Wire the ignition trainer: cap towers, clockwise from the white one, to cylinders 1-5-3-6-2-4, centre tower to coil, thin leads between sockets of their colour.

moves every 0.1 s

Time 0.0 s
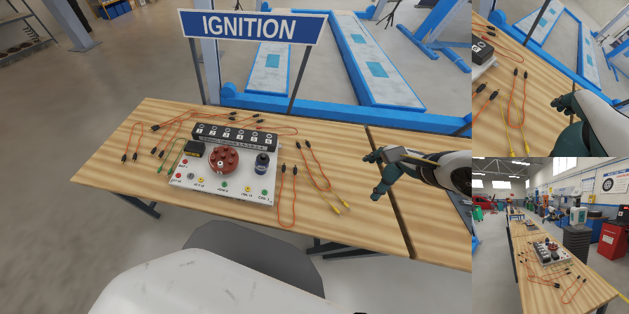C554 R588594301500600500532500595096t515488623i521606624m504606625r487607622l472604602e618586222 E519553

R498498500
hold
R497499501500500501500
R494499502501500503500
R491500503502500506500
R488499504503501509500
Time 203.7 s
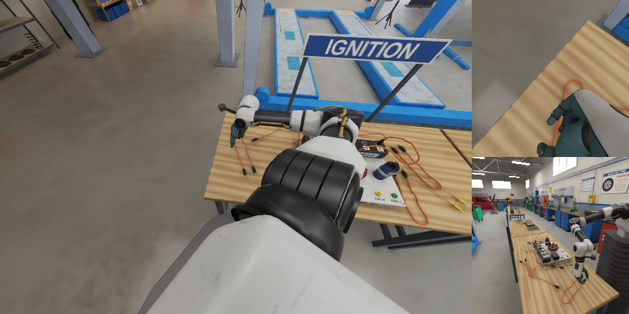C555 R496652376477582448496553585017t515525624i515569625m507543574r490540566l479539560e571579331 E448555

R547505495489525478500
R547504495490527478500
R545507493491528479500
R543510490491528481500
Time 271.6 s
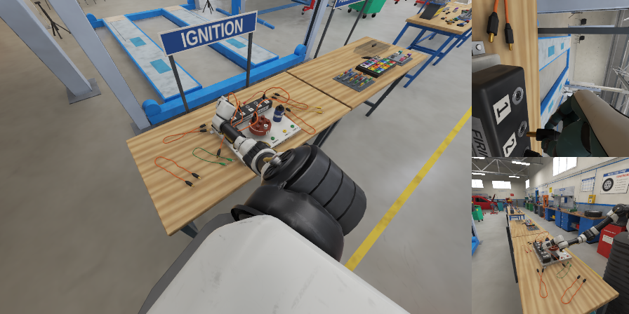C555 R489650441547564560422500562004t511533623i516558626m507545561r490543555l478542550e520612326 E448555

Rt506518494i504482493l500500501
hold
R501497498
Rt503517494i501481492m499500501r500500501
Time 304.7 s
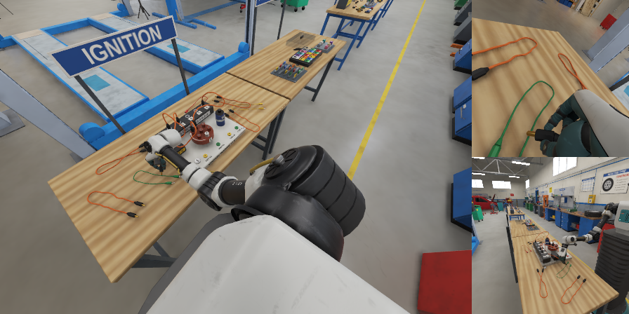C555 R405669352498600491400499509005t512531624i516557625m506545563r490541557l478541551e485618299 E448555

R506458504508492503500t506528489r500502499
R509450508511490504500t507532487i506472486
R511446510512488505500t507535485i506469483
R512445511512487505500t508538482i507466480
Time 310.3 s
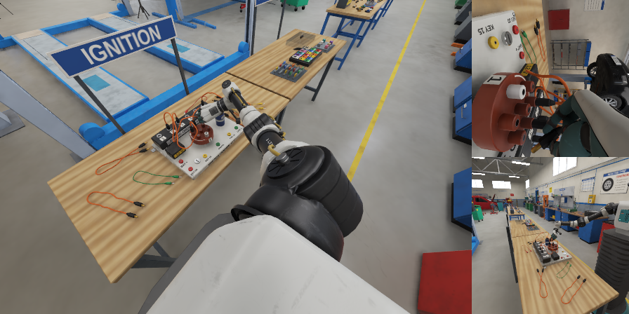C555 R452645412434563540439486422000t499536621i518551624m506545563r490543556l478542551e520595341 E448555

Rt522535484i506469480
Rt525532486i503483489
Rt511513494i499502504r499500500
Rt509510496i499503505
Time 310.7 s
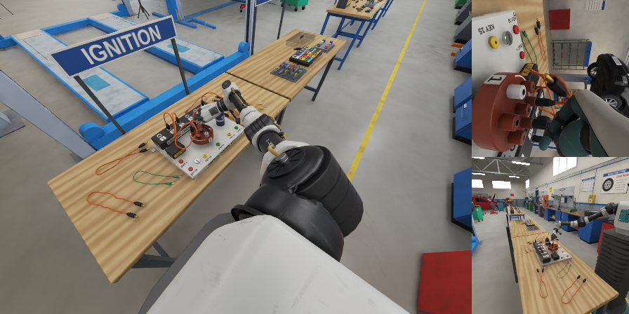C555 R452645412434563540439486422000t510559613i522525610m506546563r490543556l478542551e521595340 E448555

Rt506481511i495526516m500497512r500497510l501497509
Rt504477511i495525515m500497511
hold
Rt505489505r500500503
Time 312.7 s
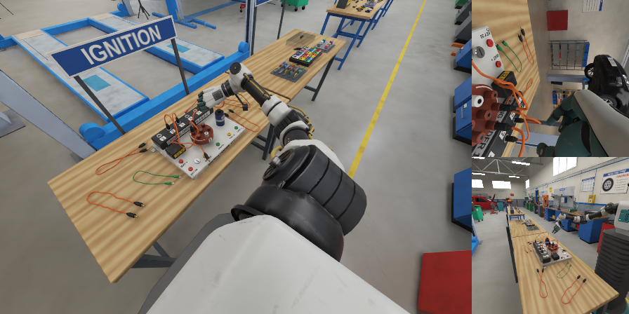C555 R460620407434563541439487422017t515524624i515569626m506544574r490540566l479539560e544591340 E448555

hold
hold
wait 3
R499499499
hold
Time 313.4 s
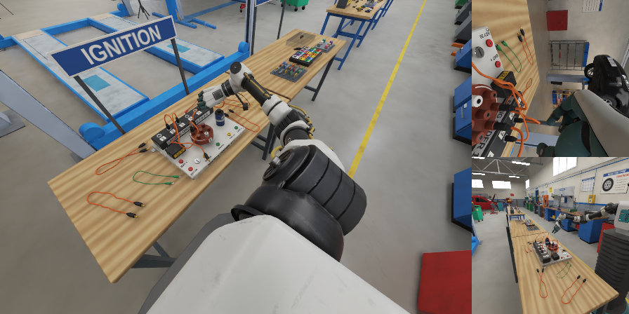C555 R460620407434563540439486422017t515524624i515569626m506544574r490540566l479539560e545590340 E448555

hold
R500498499
hold
R500499498500500499500
R500501494496502495500
R499504489492503490500
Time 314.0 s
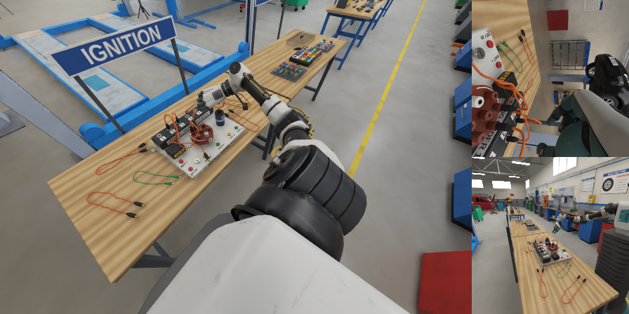C555 R460621407436566540438486423017t515524624i515569626m506544574r490540566l479539560e544591340 E448555

R498507481488504486500
R497509474487505484500
R498508463489504486500
R499507454491503489500
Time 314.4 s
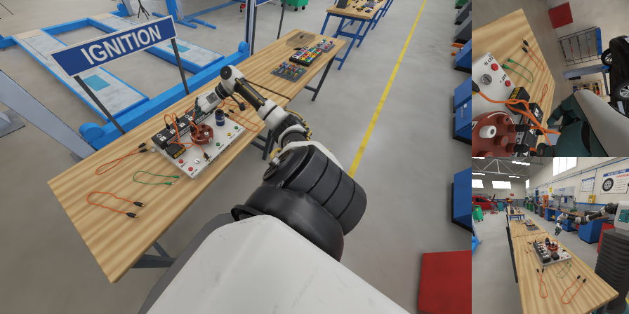C555 R459625398452582531431487428017t515524624i515569626m506544574r490540566l479539560e545594338 E448555

R500512451491503489500
R500520454489504487500
R498529466485505483500
R496536477482506479500
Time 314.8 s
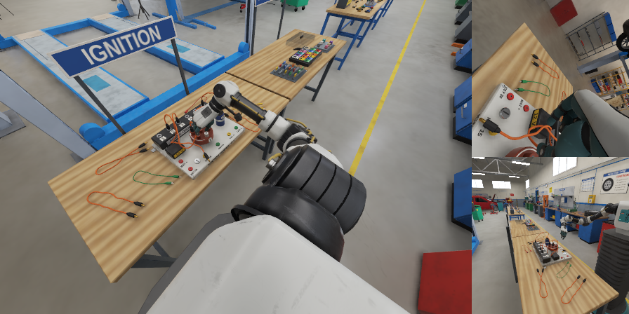C555 R460635378473595518425491435017t515524624i515569626m506544574r490540566l479539560e545600333 E448555

R495538485483506479500
R496537489486505481500
R497532493490504487500
R499526496493502492500
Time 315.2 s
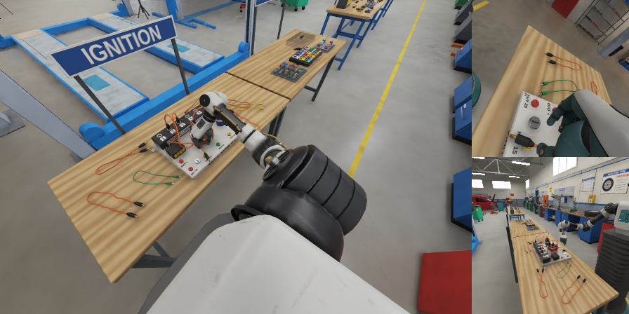C555 R460651372500600498418498442017t515524624i515569626m506544574r490540566l479539560e527610328 E448555

R501521498497501496500
R501516498
R500508498
hold
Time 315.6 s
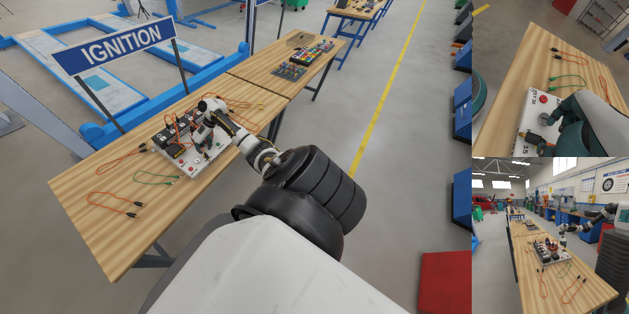C555 R460659371503600494418500443017t515524624i515569626m506544574r490540566l479539560e523612326 E448555

hold
hold
R501505499
R502513498
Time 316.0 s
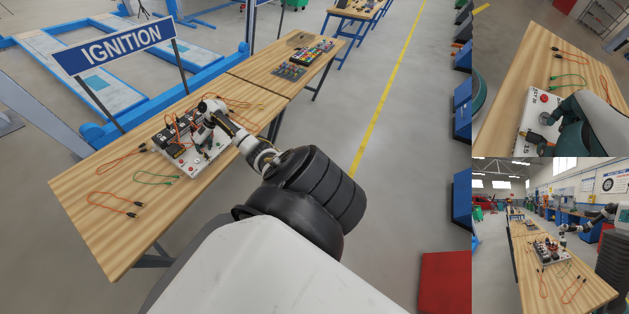C555 R460660372503600495418500443017t515524624i515569626m506544574r490540566l479539560e523612326 E448555

R501517498
R500516498
R500514498
R500511498
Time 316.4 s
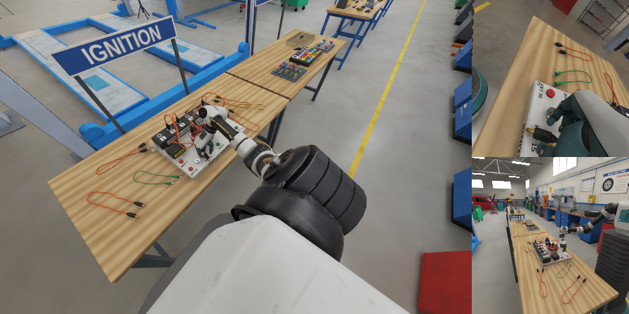C555 R461668371503600495418500443017t515524624i515569626m506544574r490540566l479539560e521613325 E448555

R500507499
R501504499
hold
hold
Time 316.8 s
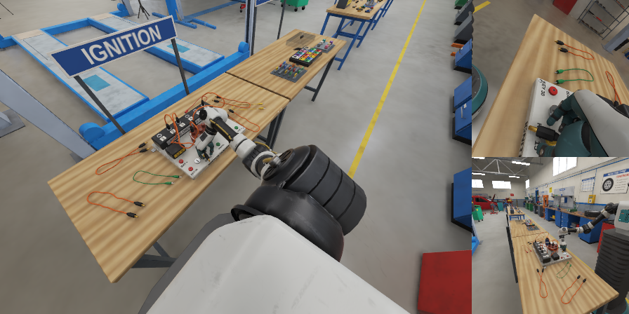C555 R461670371503600495418500443017t515524624i515569626m506544574r490540566l479539560e520614324 E448555

hold
R498500500t500505500i500494500
R496501501
Rt500505500i500494500
Rt500505500i501493500
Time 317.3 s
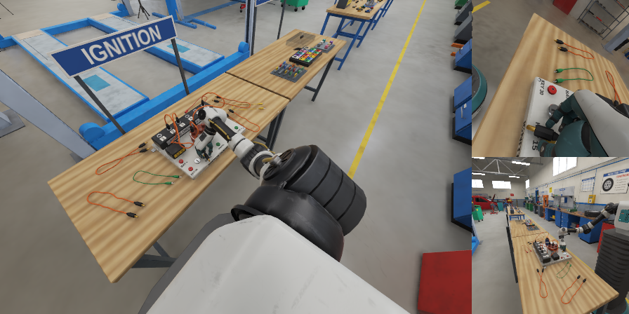C555 R460671372503600495418500443010t515529624i515563626m506544574r490540566l479539560e518613324 E448555

Rt500504500i501494500
Rt500505500i501493500
Rt500505499i500494498
Rt501515495i502484494m500500498r500500498l500501498
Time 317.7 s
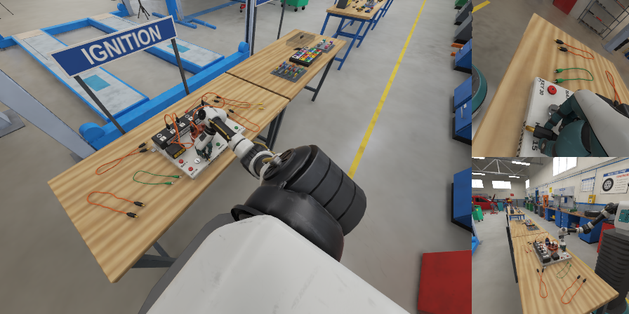C555 R460671372503600495418500443006t515531625i516560627m506544574r490540566l479539560e518613324 E448555

Rt503524490i505476488m500500497r500500497l501500497
Rt503527489i505474488
Rt503528489i505474488m500500497r500500497l501501497
Rm500500497r500500497l501500497
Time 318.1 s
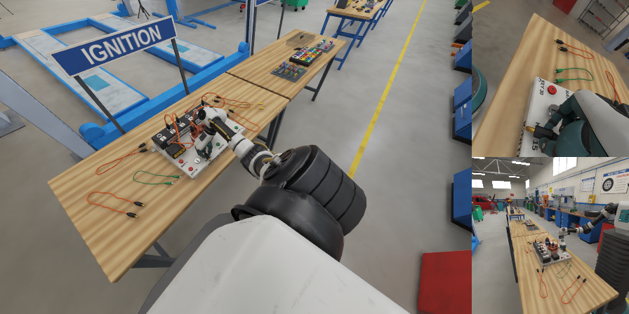C555 R460671372503600495418500443004t515532624i516558625m506544572r490540563l479539557e518613324 E448555

Rm500500497
Rm500500497r500500497l500500498
Ri505473487m500500497l500500498
R500492499t504528488i505472487m500500497r500501497
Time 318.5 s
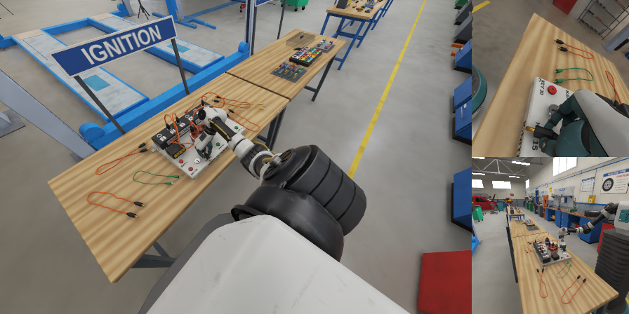C555 R460671372503600495418500443003t515533624i516558626m506544567r490540559l479539553e518613324 E448555

R500486499m500500497l500501498
R500479499501499501500
R501475499503499503500m500500497r499501499
R500472507508497507500
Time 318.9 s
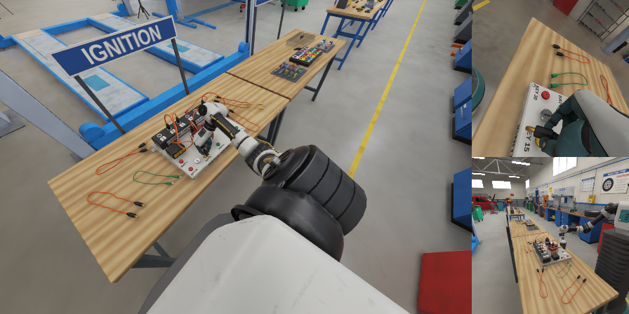C555 R460662372500600498419499442003t515533624i516558626m506544564r490541557l479540552e522613325 E448555

R499470517513496512500i505471486m500501498r500501499l500501499
R498469529517494516500
R497469538520493519500
R496469542522493521500r499501499
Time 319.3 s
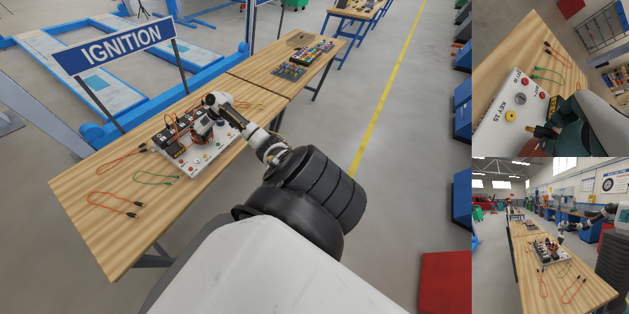C555 R457649387475594523425496434004t515533624i517558626m506545562r490542556l478541551e531608330 E448555

R496470542522493521500
R496470543522493521500
R495471543522493521500
R495477539521493519500
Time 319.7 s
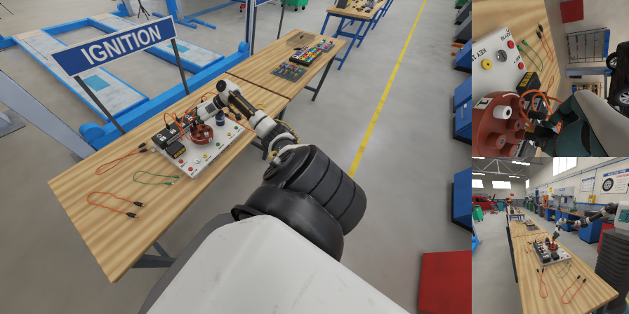C555 R455638404449574543432496426004t515534624i517558626m506545562r490542556l478541551e535601336 E448555

R496487533519494517500
R498504519514496512500
R500517505509497508500
R500520499505498504500
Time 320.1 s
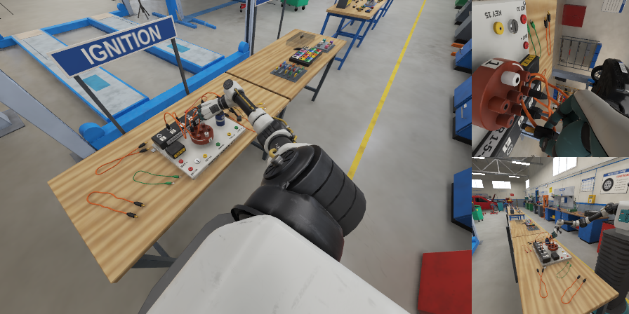C555 R453639414433552553438500421003t514534624i517559626m506545562r490542556l478541551e532598338 E448555

R500515498
R500507498
hold
R500499498
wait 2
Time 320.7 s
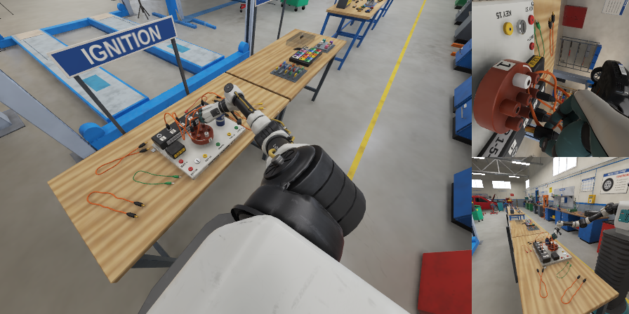C555 R453643414432551553439500421003t514534624i517559626m506545562r490542556l478541551e530599337 E448555

R500500498499500502500
R499501499498500505500
R499503499498500506500
R499503499498500505500
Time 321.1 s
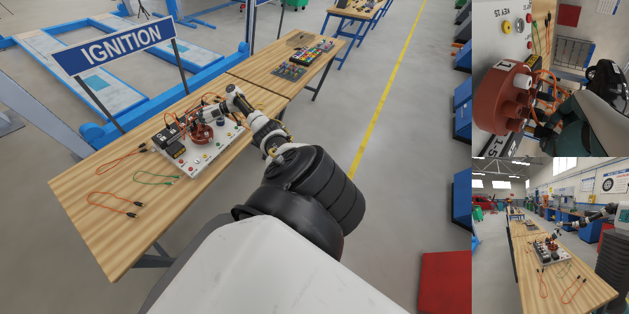C555 R453644414430549552439496421003t514534624i517559626m506545562r490542556l478541551e528598338 E448555

R499503498499500503500
R500503498
R500502498
R500501498
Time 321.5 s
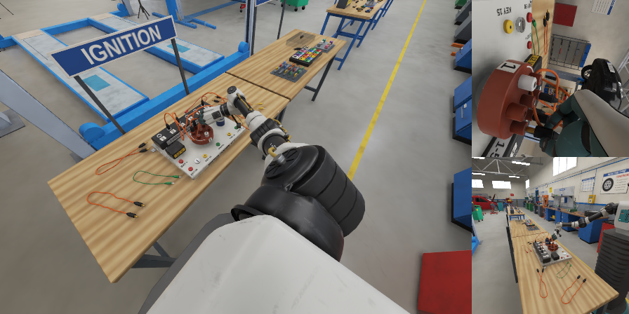C555 R453646414428547551439492421003t514534624i517559626m506545562r490542556l478541551e526598339 E448555

R500501498
R501501498
hold
R500500499
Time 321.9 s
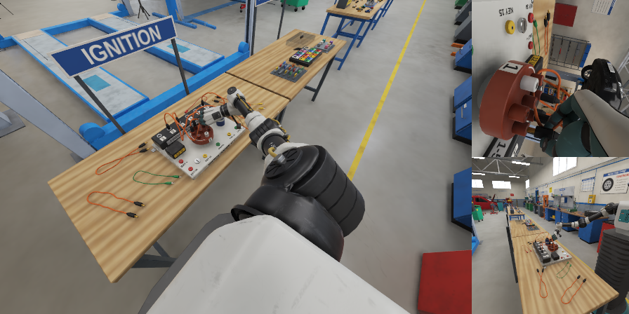C555 R453647414428547551439492421003t514534624i517559626m506545562r490542556l478541551e525598339 E448555

R500500499
hold
Rt505530487i506468484r500501500
R502501499t506537481i507461477
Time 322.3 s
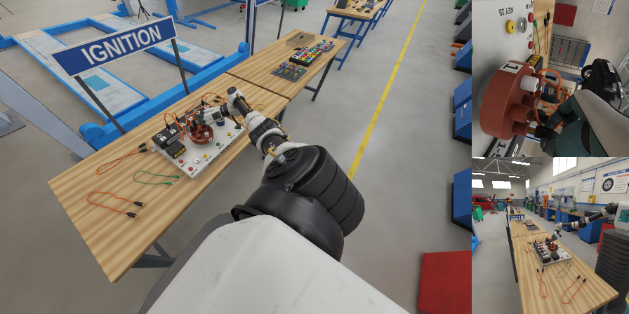C555 R453647414428547551439492421003t513534624i516559626m506545562r490542556l478541551e525598339 E448555

R504502499t507538481
R504503500i509460476
R503505500
R502507501
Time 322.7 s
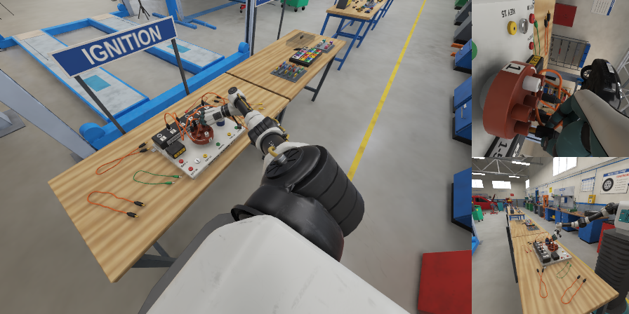C555 R453647415428547551439492421002t513536623i515560626m507545562r490543556l478541551e524597340 E448555

R503508501
R503509500
R503508500
hold
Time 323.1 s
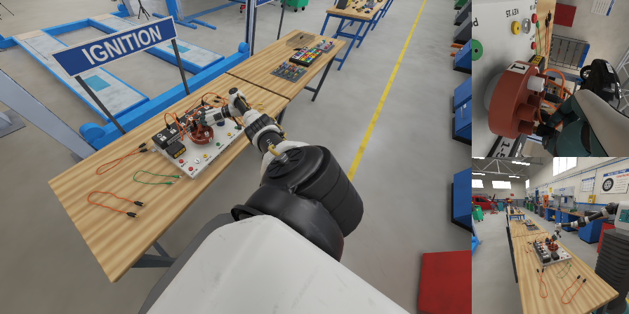C555 R454649416427546551439492421001t512538623i515562626m507545562r490543556l478541551e520595342 E448555

R502507499
R502507499499501498500
hold
Rt508534482i509456475
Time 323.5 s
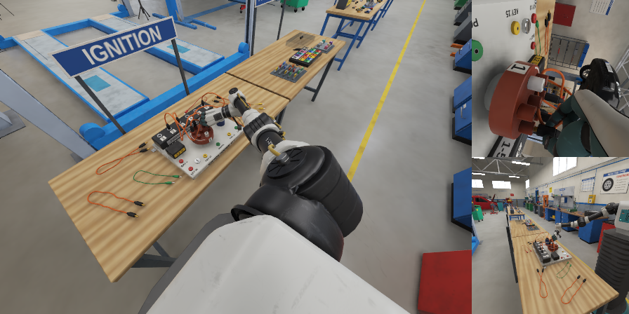C555 R454649416427546551439491421001t512538623i515563627m507545562r490543556l478541551e520594342 E448555

R501503499t507527487i508463482m500500502r500500501l500500501
R500498499t505508496i503482493m500497504r500499502l501499503
R500497499t503491501i500501498m500499509r500498505l501498507
R500496499t502488501i500506499m500499506r500498508l500498505
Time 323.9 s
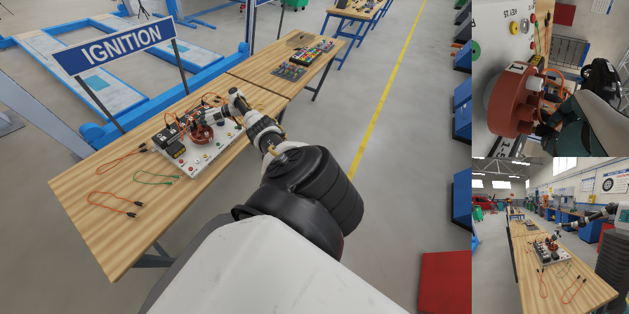C555 R454648415428547551439491421003t514535623i515562626m507543567r490542559l479540554e523596340 E448555

R500494498t502488501i500507499m500500504l500499503
R499491497t501493501i500505500m500500502r500499505l500500502
R498489497t500498501m500500502r500500502
R498489497m500500502
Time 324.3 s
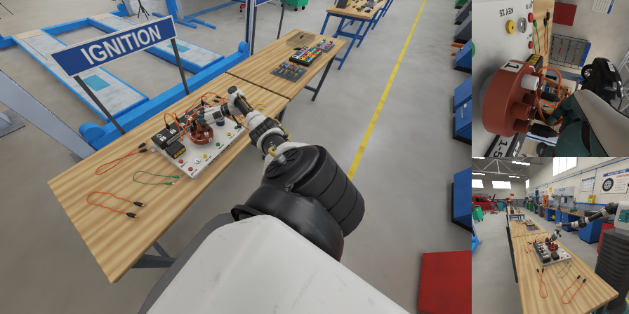C555 R453646415428548551439492421017t515525624i515570625m507543571r490540566l478539558e525597339 E448555

R499492498m500500502l501500502
Rt500501500i500499500m500500502
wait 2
Ri500499500
hold
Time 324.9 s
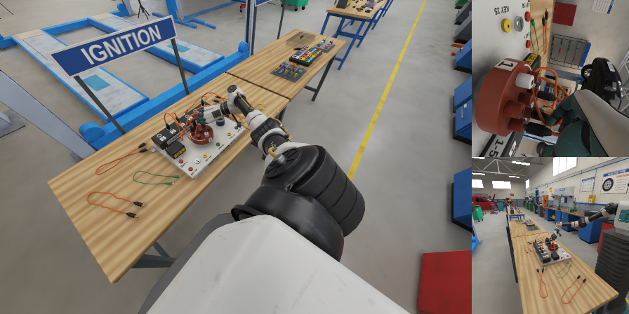C555 R453645415428548551439492421016t515525625i515569625m507543574r490540566l479539560e526598339 E448555

R500497497i500499500
hold
hold
hold
R499497498t500506499i500496500
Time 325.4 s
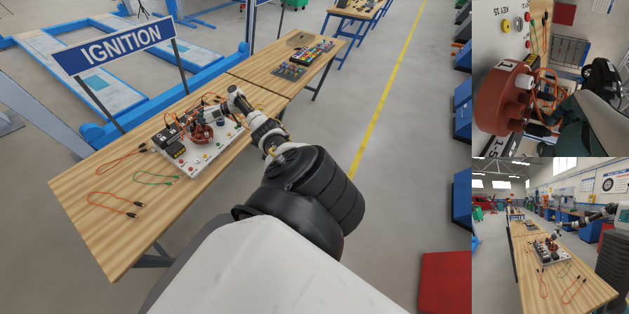C555 R453645415428548551439492421015t515526625i515568625m507543574r490540566l479539560e527598339 E448555

hold
Rt500505500i500496500
R499498498t500503500i500496500
Rt500503500i500496500
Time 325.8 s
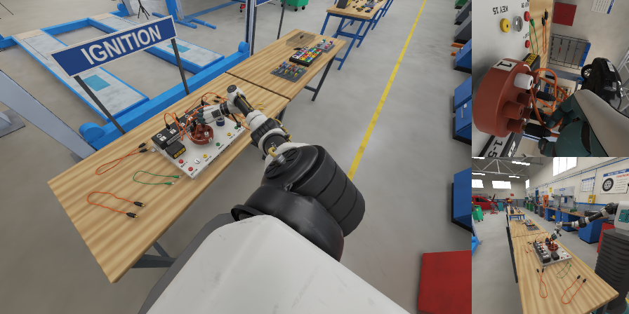C555 R452644415428548551439492421007t515532624i515564625m507543574r490540566l479539560e526598339 E448555

Rt499504500i500495500
Rt500502500i501495500
Rt500499500i501494500
Rt500498500i501494500
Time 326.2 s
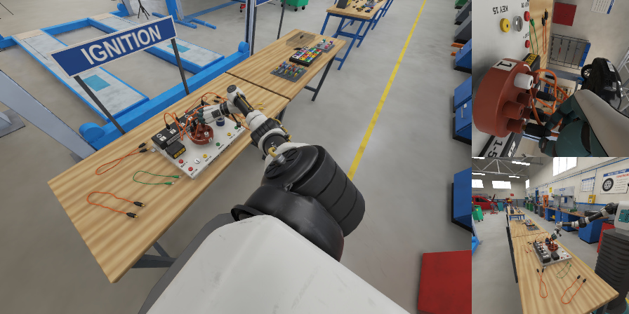C555 R452644415428548551439492421005t515532625i516560626m507543574r490540566l479539560e526598339 E448555

Ri500493500
Rt501507498i501493497
Rt502517496i503485494m500500498r500500497l500500498
Rt503526491i505477489m500500497
